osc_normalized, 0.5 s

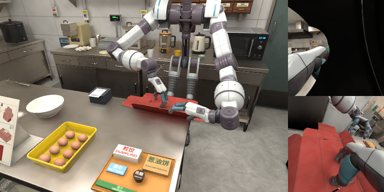R 599 -62 826, -6 -7 -100, 64 77 -9, 65, tips 21 15 153, 30 100 154, 5 101 154. L 799 111 889, -42 -62 -66, -30 79 -54, 99, tips 21 1 153, 30 -118 154, 5 -117 154. Base. Camera 1638 207 1464, -82 -30 -49, -33 94 -2

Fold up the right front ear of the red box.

[0.000, 0.000, 0.000, 0.000, 0.000, 0.000, -0.12, 0.000, 0.000, 0.000, 0.001, 0.008, 0.004, 0.004, -0.007, 0.005, -0.148, 0.028, -0.161, -0.006, 0.024, 0.000, -0.66, 0.000, 0.000, 0.000, 0.000, 0.000, 0.000, 0.000, 0.000, 0.000, 0.000, 0.000, 0.000]
